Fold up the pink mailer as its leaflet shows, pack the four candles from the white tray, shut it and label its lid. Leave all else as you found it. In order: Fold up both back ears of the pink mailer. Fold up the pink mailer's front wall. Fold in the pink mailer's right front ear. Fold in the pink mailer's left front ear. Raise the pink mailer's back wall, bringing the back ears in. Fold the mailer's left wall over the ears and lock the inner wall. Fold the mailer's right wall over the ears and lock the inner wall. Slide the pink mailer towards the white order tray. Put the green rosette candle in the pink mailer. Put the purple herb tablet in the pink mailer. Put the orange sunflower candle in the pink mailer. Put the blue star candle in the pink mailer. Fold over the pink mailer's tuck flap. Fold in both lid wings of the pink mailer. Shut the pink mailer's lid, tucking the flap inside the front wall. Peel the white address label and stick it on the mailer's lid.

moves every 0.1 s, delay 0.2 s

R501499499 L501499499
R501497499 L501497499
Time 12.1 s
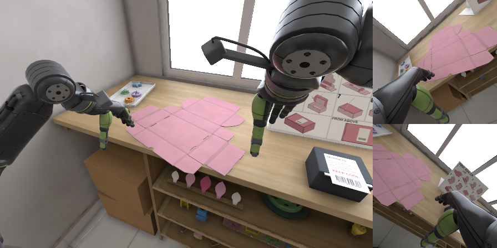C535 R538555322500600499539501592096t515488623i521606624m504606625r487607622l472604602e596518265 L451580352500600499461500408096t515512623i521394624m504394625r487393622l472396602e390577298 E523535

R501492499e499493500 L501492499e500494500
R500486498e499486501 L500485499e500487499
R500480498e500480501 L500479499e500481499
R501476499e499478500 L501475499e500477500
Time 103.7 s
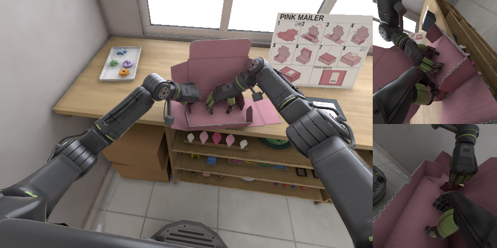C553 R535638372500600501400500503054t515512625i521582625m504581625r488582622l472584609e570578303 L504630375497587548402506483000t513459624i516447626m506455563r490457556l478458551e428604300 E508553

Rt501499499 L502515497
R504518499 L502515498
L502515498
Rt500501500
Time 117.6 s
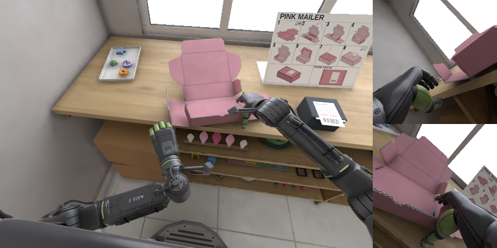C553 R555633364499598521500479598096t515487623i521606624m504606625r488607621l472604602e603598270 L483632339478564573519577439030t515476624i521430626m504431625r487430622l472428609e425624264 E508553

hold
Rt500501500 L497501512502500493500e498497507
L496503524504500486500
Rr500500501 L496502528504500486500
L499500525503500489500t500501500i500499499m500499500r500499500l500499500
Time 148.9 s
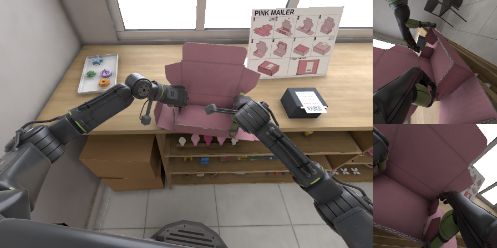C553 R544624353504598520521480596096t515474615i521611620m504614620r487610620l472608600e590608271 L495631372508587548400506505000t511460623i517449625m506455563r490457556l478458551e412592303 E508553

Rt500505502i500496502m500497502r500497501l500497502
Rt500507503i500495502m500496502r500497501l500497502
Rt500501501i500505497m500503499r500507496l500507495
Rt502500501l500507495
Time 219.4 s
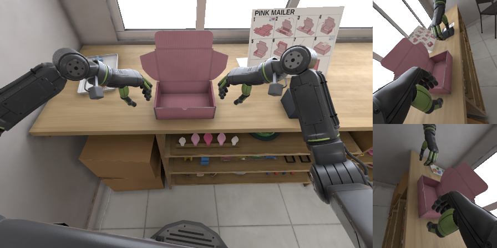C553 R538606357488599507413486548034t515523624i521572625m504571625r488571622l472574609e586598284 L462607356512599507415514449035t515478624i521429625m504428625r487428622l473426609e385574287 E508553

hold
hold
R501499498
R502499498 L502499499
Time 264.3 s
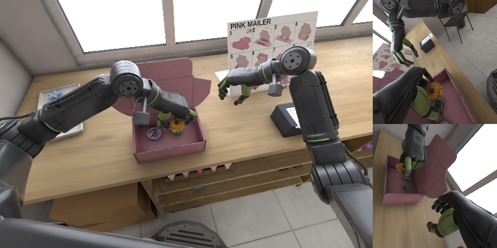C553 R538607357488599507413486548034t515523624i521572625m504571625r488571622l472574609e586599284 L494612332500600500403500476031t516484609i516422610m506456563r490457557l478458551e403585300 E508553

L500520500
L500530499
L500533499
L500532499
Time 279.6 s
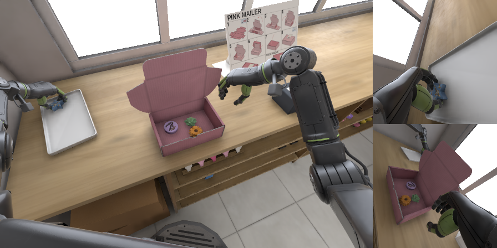C553 R538607357488599507413486548034t515523624i521572625m504571625r488571622l472574609e586598284 L361637382480596518443504418034t515478624i524422626m506438625r490459558l479460553e394582293 E508553

L502491499r499499499l500499499
L501489498m500505498
L501487498r499498500
L501478498
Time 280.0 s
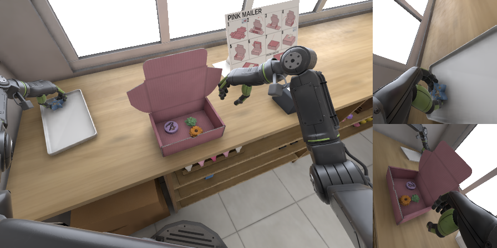C553 R538607357488599507413486548034t515523624i521572625m504571625r488571622l472574609e586598283 L361635382480596517444503417034t515479624i523422625m507438625r490458556l478459551e393582292 E508553

L501469499
L501465498
L501465498
L501465499
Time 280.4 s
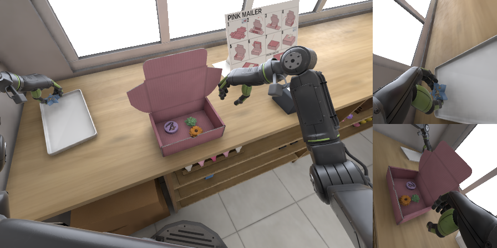C553 R538607357488599507413486548034t515523624i521572625m504571625r488571622l472574609e586598283 L361626382480596517444503417034t515479624i523422625m507438625r489457556l478458551e391580290 E508553

L501467499
L501480498
L501493498
hold
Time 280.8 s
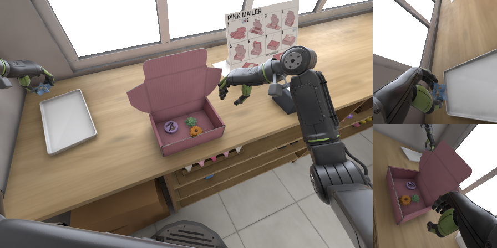C553 R538607357488599507413486548034t515523624i521572625m504571625r488571622l472574609e586599283 L361612382480596517444503417034t515479624i523422625m507438625r489456556l478458551e389576290 E508553

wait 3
L501498498
hold
L501497498
hold
L501498498
hold
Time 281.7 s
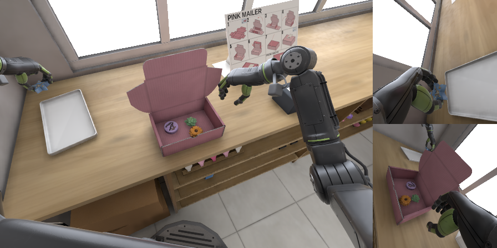C553 R538607357488599507413486548034t515523624i521572625m504571625r488571622l472574609e586598283 L361611382480596517444503417034t515479624i523422625m507438625r489456556l478458551e389576290 E508553

B501497502
B502488510
B505476520
B508463530
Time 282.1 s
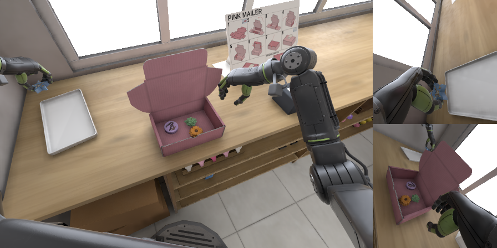C553 R539607357488599507413486548034t515523624i521572625m504571625r488571622l472574609e588599283 L362612382481597517444503417034t515479624i523422625m507438625r489456556l478458551e390576290 E508553

B511453537
B513446544
B514441548
B514440549
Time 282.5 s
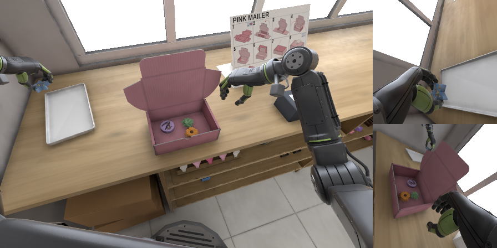C553 R539607357488599507413486548034t515523624i521572625m504571625r488571622l472574609e587599283 L362611382480596517444503418034t515479624i523422625m507438625r489456556l478458551e389576290 E508553

B514442548
B513446544
B511453539
B509462531
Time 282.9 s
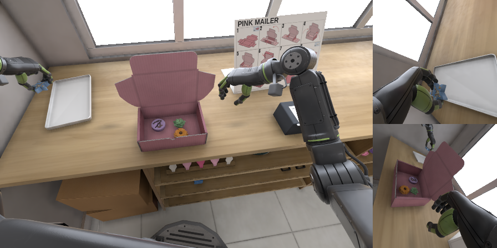C553 R538607357488599507413486548034t515523624i521572625m504571625r488571622l472574609e585598284 L361611382480596517444503417034t515479624i523422625m507438625r489456556l478458551e388576291 E508553

B506473522
B503486512
hold
hold
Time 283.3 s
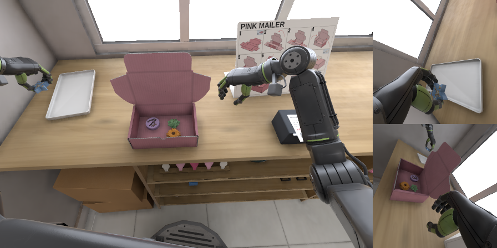C553 R537607357487599507413486548034t515523624i521572625m504571625r488571622l472574609e584598283 L360611382480596517444503417034t515479624i523422625m507438625r489456556l478458551e387576290 E508553

hold
Lt501490498i500503500m499505498
hold
hold
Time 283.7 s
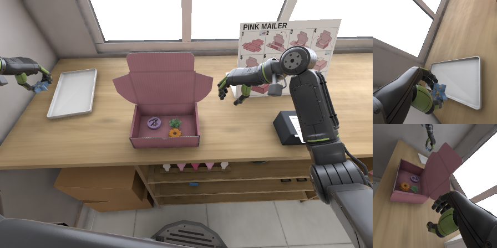C553 R538607357488599507413486548034t515523624i521572625m504571625r488571622l472574609e587599283 L361612382480597517444503417034t515479624i524422625m506438625r489456556l478458551e389576290 E508553

hold
hold
hold
hold
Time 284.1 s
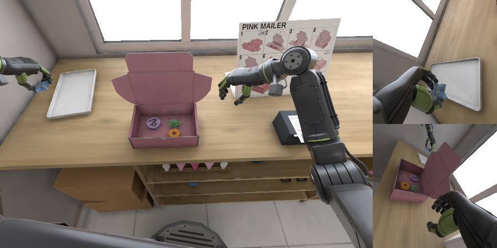C553 R538607357488599507413486548034t515523624i521572625m504571625r488571622l472574609e586599283 L361611382480596517444503417034t516479624i524422625m506438625r489456556l478458551e388576290 E508553

L518493480498507499500
L536489460495515497500
L542488452494518496500
L542488453494518496500t499488498i500505500m500507498
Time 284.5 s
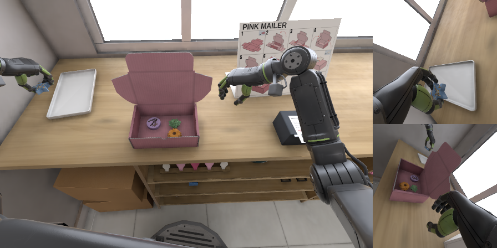C553 R538607357488599507413486548034t515523624i521572625m504571625r488571622l472574609e586598283 L368610374484597516435501424034t516478624i524422625m506438625r489456556l478458551e385580282 E508553

L544490457494517496500t499487497m500508497
L547493462494516496500t499486497i499505499
L552497471495515497500
L557500478496514497500
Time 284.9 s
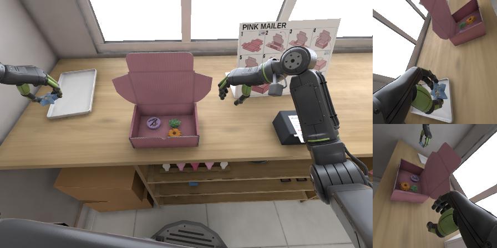C553 R538607357488599507413486548034t515523624i521572625m504571625r488571622l472574609e586598284 L388606356492599511418500443033t516478624i524423626m506438626r489456556l478458551e380583271 E508553

L560502483496512498500
L561503487497511499500
L562504489497511498500
L562504489497511498500
